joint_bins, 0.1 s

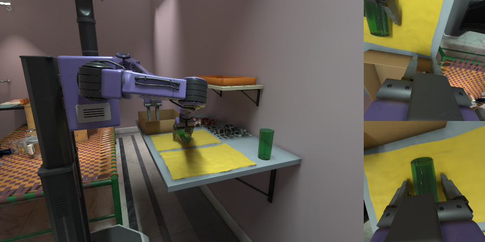R joints 84 17 74 90 -76 -50 -1, 473 94 825, 5 49 -87, 100 -8 0, 82. L joints 127 57 47 140 -62 -81 6, 332 182 917, 1 0 -100, -100 5 -1, 35. Torso joints 739. Base. Camera 82 -882 1191, 36 90 -26, 93 -37 -1

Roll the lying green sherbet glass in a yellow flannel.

133 132 128 133 132 125 129 228 125 127 126 128 123 131 129 95 128 128 128 128
